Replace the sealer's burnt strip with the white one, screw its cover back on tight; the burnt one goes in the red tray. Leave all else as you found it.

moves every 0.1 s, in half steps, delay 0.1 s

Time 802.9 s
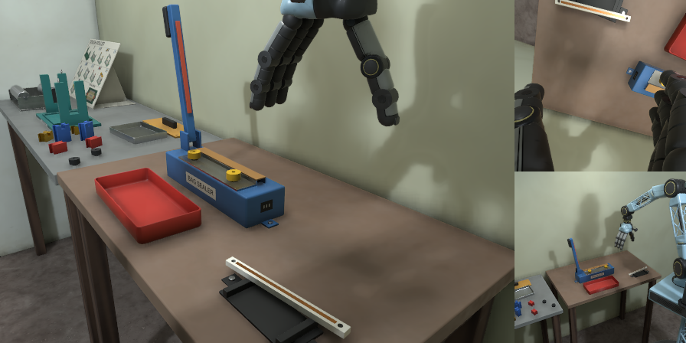C521 R523528388500600500419500559152t500408676i530590678m500590678r470590678e460397312

hold
Ri500503499r500503499
Ri500513494r500513494
Ri500520490r500520490
Ri500528483r500528483
Ri500522485r500522485
Ri500512491r500512491
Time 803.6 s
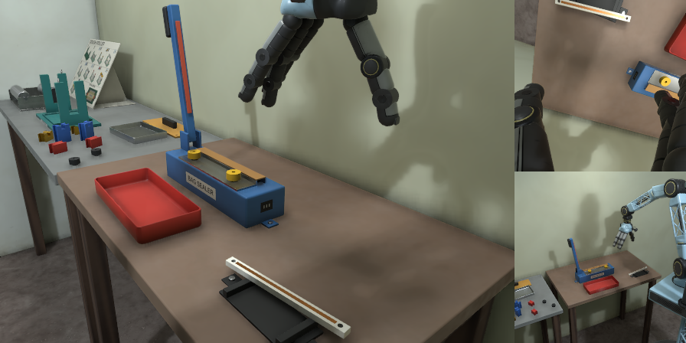C521 R523528388500600500419500559152t500407676i530615665m500590678r470615665e460397312

Ri500506494r500506494
hold
hold
R495502505500506500500t500504500m500497500
R488506512500516500500t500507500m500493500
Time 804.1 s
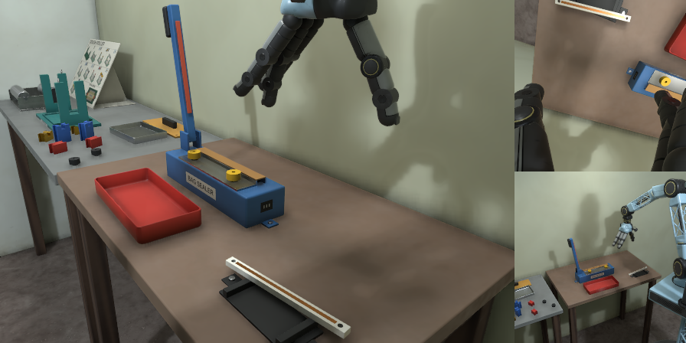C521 R523528388500600500419500559152t500407676i530619662m500590678r470619662e460397312

R476514527500536500500t500510500m500490500
R461520542500558500500t500511500m500490500
R450526557500572500500t500510499m500490499
R446528560500576500500t500508499m500490499
R446530558500578500500t500506499m500489499
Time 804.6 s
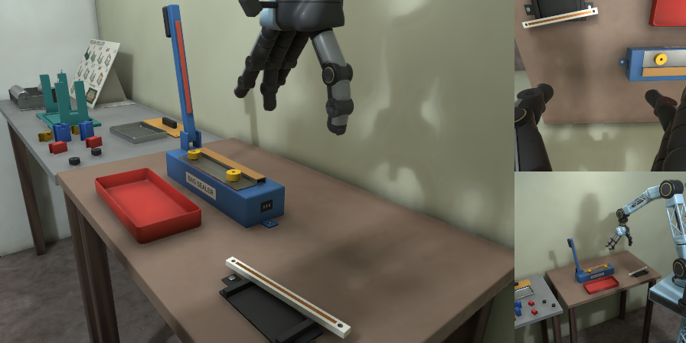C521 R515532398500600500452500588129t500422676i530619662m500575678r470619662e458398319

R447528556500578500500t500506500m500489500
R446528558500578500500t500507500m500489500
R448528561500578500500t500508500m500489500
R446530560502578500500t500508500m500489500
R448528559502576500500t500509500m500489500
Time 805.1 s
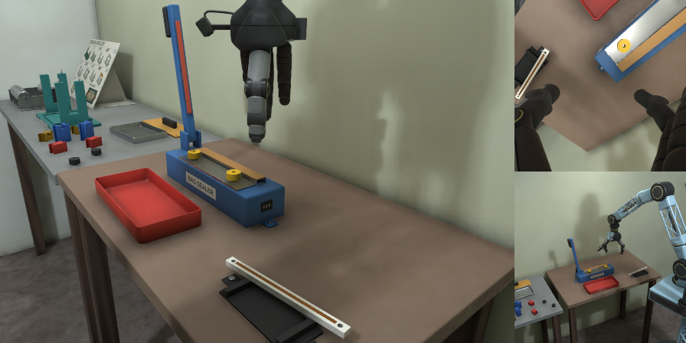C521 R502540412500600500519500598104t500431676i530619662m500558678r470619662e452401333

R451526553500572500500t500509500m500488500
R461520544500560500500t500509500m500488500
R473516530500540500500t500509500m500488500
R485508516502522500500t500509500m500488500
Rt500509500m500488500
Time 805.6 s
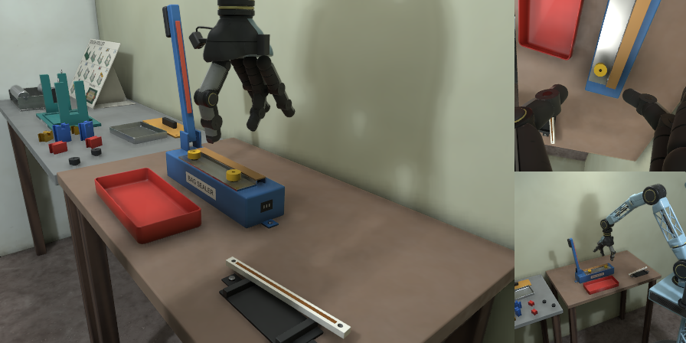C521 R492545424500600500565500576075t500443676i530619662m500541678r470619662e445404344

R498500500500502500500t500509500m500490500
Rt500510500m500496500
Rt500511500m500497500
Rt500512500m500498500
Rt500512500
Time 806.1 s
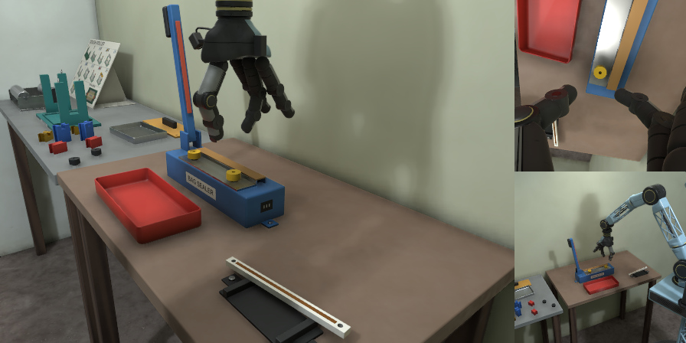C521 R491545424500600500566500575051t500456676i530619662m500530678r470619662e445405345

Rt500502500m500497500
Rt500512497i500503497m500480494r500503497
Rt500503500i500506495m500500501r500506495
R500502500500508500500t500505500m500504501
R500504500500522500500i500504497r500504497
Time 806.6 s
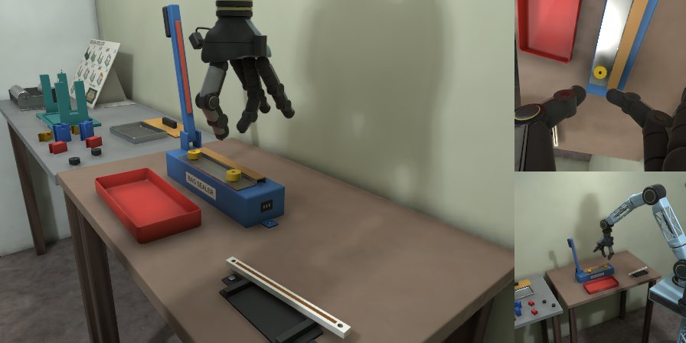C521 R491545424500600500566500575030t500468675i530620661m500521676r470620661e445405345

R500512500500546500500i500503497r500503497
R500518502500570500500
R498522502500586500500
R498524502500592500500
R498524500500592500500
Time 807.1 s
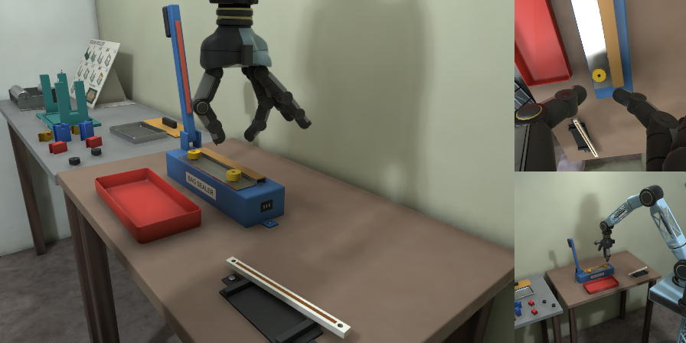C521 R491549424500600500595500530036t500469676i530625657m500528678r470625657e441406349

R500524500500594500500
R500524500500594500500
R498524502498594500500
R498524502498594500500
R498524502500594500500
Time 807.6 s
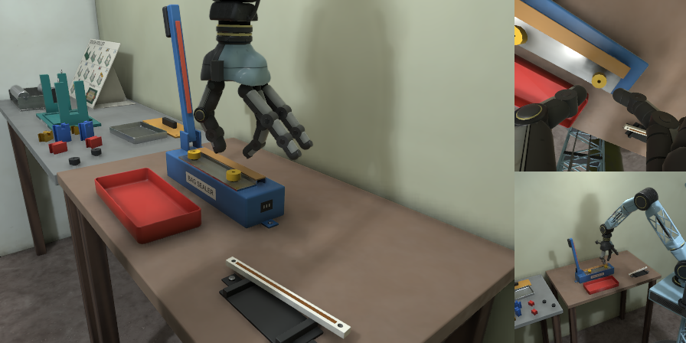C521 R491555424499600500587500450036t500469676i530625657m500528678r470625657e435409357

R500522500500588500500
R500520500498580500500
R500514502498560498500
R498510500500538498500
R500504500500518500500
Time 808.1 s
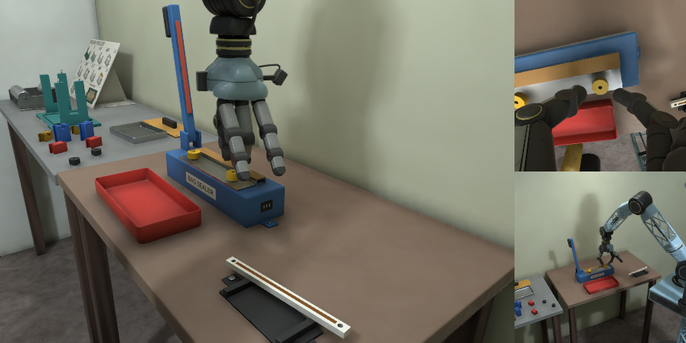C521 R490560425500600500539500408036t500469676i530625657m500528678r470625657e428414365

R502502498500506500500
hold
hold
R498510500
R498522500
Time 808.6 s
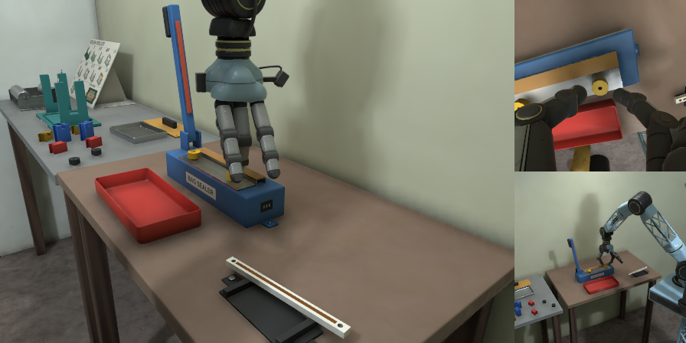C521 R491560424500600500532500405036t500469676i530625657m500528678r470625657e427414366

R498530500
R500528498
R500524498
R500518500
R500510500
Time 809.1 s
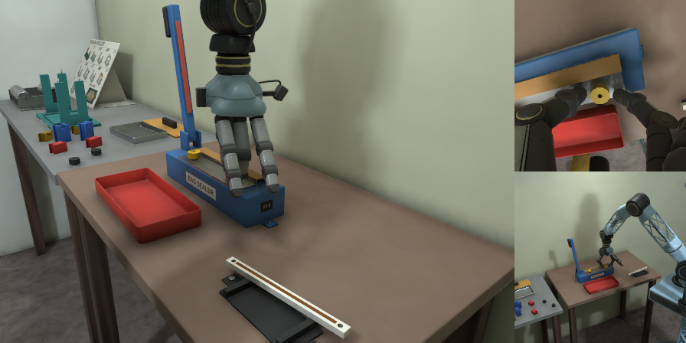C521 R490567424500600500532500405036t500469676i530625657m500528678r470625657e429417369

hold
hold
R498500500t500503500m500497500
R498494500t500506500m500494500
R498492500t500510500m500491500
Rt500504499i500499501m500494499r500499501
